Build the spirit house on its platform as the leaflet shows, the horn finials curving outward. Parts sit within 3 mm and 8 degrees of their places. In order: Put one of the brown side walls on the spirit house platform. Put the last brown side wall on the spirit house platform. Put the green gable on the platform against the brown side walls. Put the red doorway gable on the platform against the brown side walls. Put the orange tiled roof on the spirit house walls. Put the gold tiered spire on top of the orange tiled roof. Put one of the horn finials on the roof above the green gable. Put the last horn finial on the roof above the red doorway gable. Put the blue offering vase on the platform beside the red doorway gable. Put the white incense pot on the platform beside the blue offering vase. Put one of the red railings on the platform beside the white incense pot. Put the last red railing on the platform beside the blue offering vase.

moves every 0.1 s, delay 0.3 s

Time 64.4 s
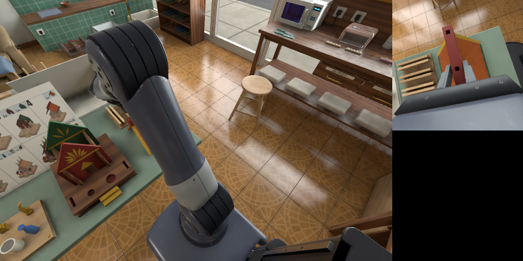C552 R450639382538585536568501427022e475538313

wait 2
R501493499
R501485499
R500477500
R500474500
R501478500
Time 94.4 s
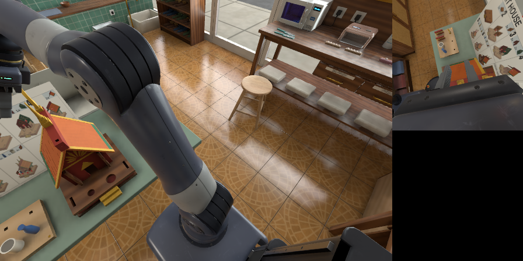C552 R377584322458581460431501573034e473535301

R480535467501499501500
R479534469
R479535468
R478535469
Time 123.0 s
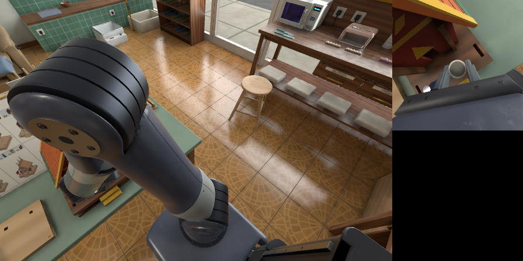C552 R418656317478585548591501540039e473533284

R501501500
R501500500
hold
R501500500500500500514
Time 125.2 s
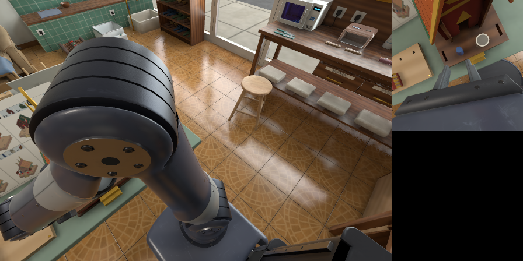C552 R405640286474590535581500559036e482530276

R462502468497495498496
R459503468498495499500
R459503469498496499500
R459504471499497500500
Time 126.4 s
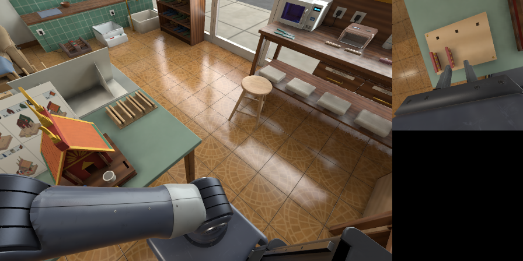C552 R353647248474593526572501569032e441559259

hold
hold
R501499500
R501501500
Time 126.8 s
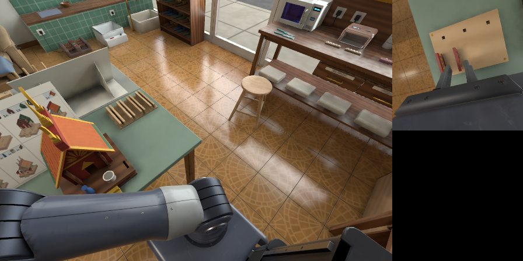C552 R349650247474593526572501569032e438563258

R499508503
R496515505500500500492
R494520507
R495521507500500500492
R496519506
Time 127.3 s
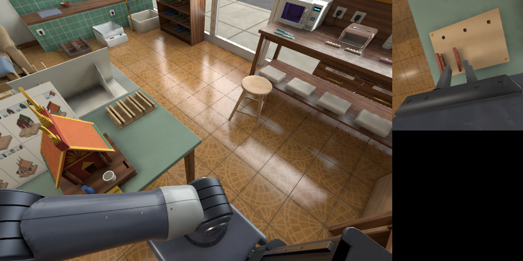C552 R348652248474593526572501569031e437565258

R497515504
R499508503
hold
hold
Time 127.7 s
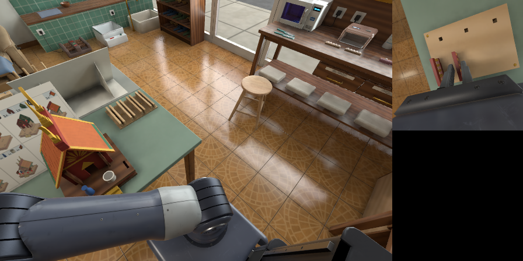C552 R346661251474593526572501569019e433570258

R501499500500500500481
hold
hold
hold
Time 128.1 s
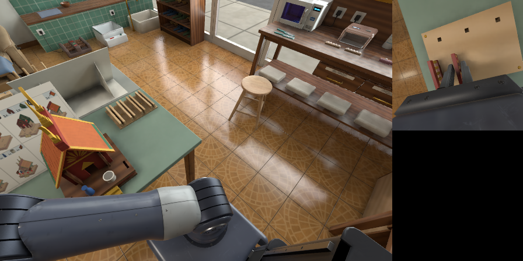C552 R345663251474593526572501569019e433570258

hold
hold
R501492500
R501484500
R501478500
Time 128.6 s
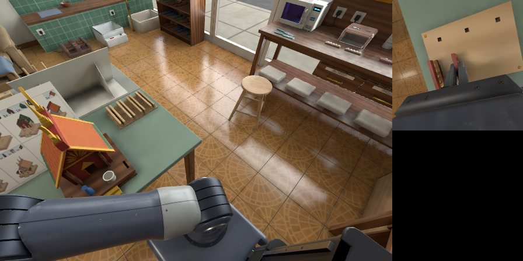C552 R345663251474593526572501569007e433570258

R501476501
R501479501
R501485500
R501492500
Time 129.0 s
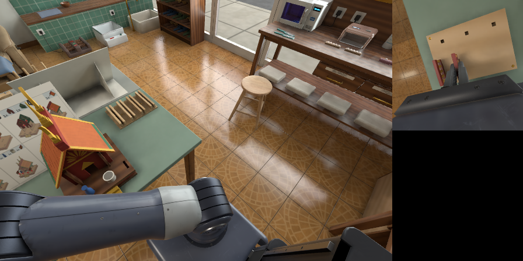C552 R346654251474593526572501569007e435567259

hold
hold
hold
R506494498
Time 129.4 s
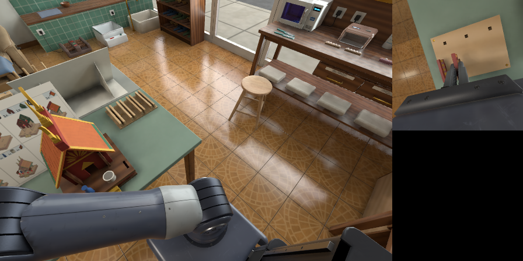C552 R345650251474593526572501569007e436565259

R514488496
R525483498
R535483502
R543485507
R547488513
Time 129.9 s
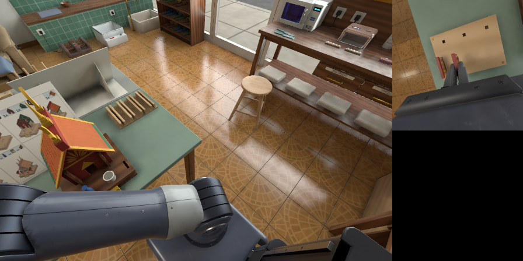C552 R351646250474593526572501569007e441559259

R547491517
R547493519
R547495522
R546496525
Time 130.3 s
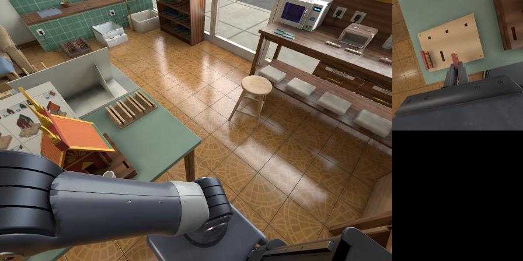C552 R368641254473593526572501569007e452548262

R544498527
R543499528
R542499530
R541500532
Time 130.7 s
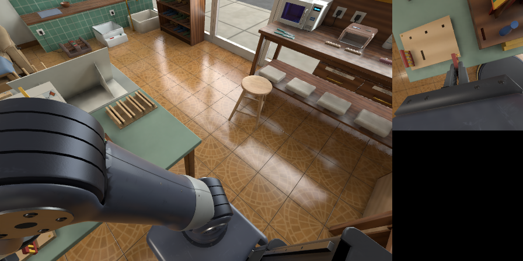C552 R390640265474593526572501569007e471535270

R539501534
R537502536
R536503539
R532504540
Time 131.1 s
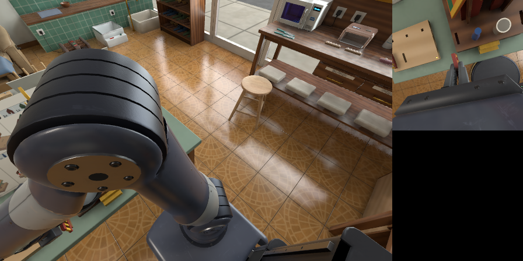C552 R408640279474593526572501569007e485529276

R529505542
R526505545500500499500
R522506547
R516507546
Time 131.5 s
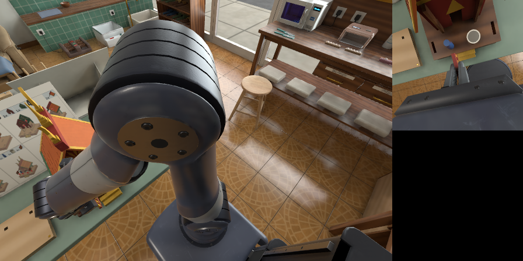C552 R422642297474593526572501569007e496527281

R510508545
R505508540
R500508535
R497507528
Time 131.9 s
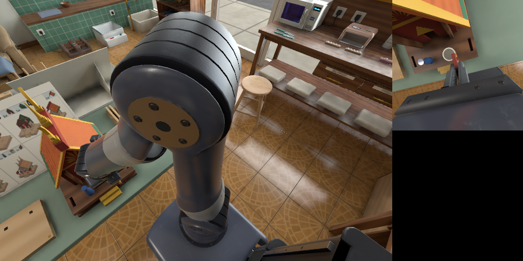C552 R429645317474593526572501569007e497527284

R496508521
R497507513
R498504507
hold
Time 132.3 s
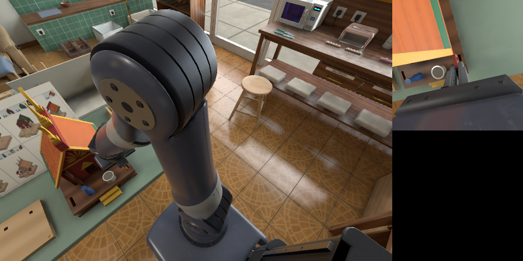C552 R429649329474593526572501569007e490528290

hold
hold
hold
hold
R500500499
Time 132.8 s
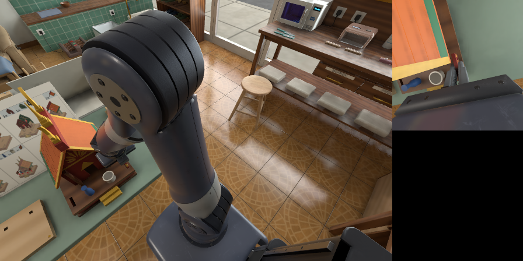C552 R428650331474593527572500569007e488529291

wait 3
R501504500500500501500
R501507500
R501508500
R500508500
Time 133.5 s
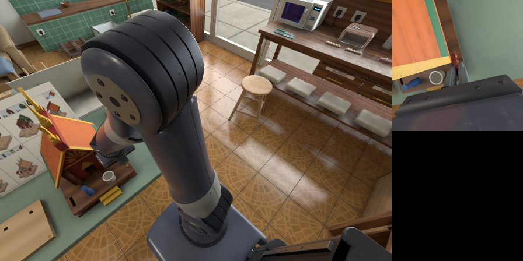C552 R428650331474593527572501569007e488529291

R500508501
R501508500
R501505500
hold
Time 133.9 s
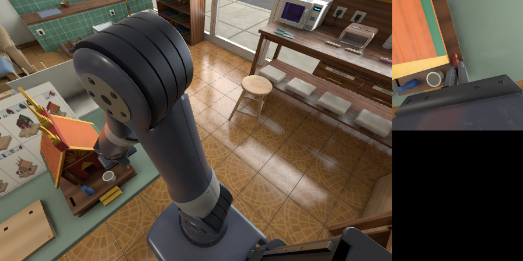C552 R428655331474593527572501569007e484530293

hold
R500501500500500500515
R500501500500500500514
hold
hold
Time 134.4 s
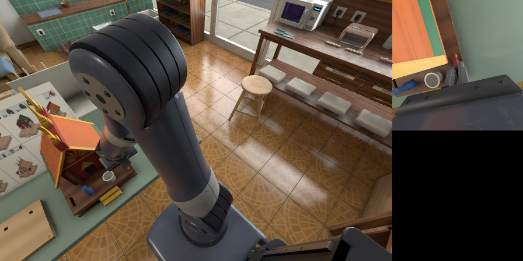C552 R428656331473593527572501569007e484530294

hold
hold
R501500500
hold
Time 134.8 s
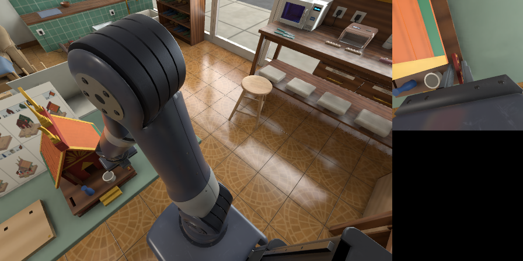C552 R428656331473593527572501569021e483530294

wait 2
R502491499
R504481497
R503473493501500501500
R498472487502500502500
R486480477503500503500
R473489467504500503504
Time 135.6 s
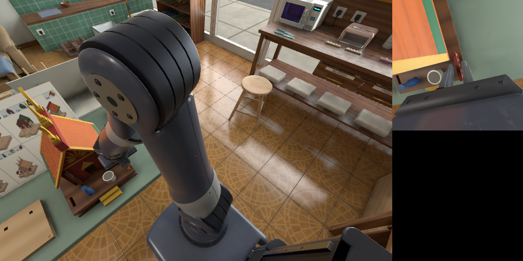C552 R429649329473592527573501569021e491528289

R465494462504500504500
R464496461504499504500
R465498462503499504500
R464499461503500504500
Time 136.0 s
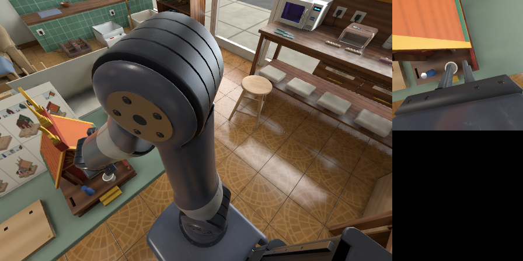C552 R419643316469589532573500569025e492528284

R465499461502500503500
R464499461502500503500
R465500462502500503500
R464500461502500503500
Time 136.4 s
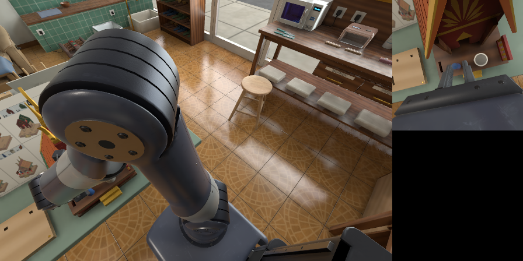C552 R403642298465586536572500569025e481530280

R465500463502499503500
R465501463502499503507
R465501462502500503500
R465501462502500503500
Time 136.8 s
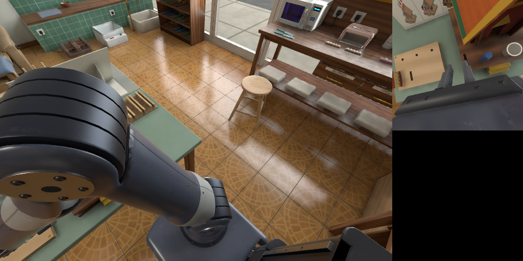C552 R389642283462584539572501569025e472534274

R464502463502499503500
R464502463502499502500
R464503463501500502500
R464504463
